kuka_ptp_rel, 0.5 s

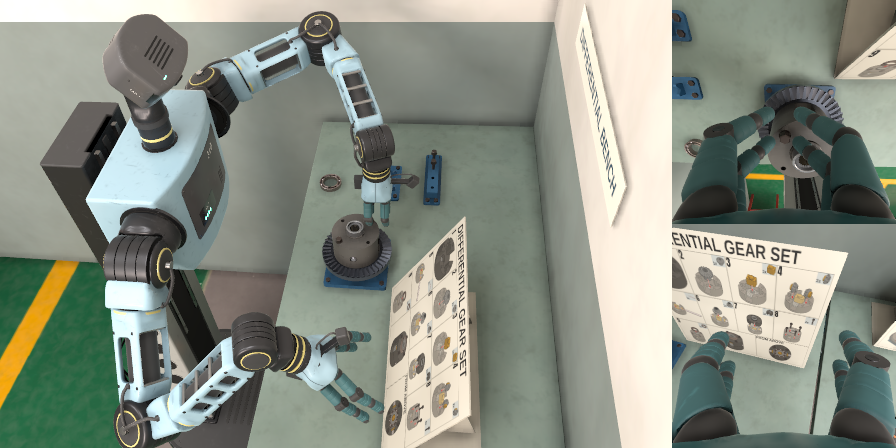R joints 1 44 25 133 -121 90 -86, 469 -340 260, 69 19 -70, 27 -96 0, 112, tips 18 -66 131, 19 65 131, -19 65 132, -19 -66 131. L joints 105 38 -111 107 -82 75 -22, 444 124 146, 0 0 -100, 2 -100 0, 19, tips 19 18 131, 19 -18 131, -19 -18 131, -19 18 131. Torso joints 725. Base. Camera 576 -836 1223, -16 64 -75, 99 14 -8

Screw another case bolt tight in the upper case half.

R: PTP_REL {A1 -0.24, A2 -0.15, A3 -0.01, A4 -0.01, A5 -0.16, A6 -0.19, A7 -0.16}
R: GRIP(111.2)
L: PTP_REL {A1 3.38, A2 2.68, A3 -3.76, A4 4.37, A5 0.61, A6 -1.87, A7 64.10}
SET_torso({t1 1.4})
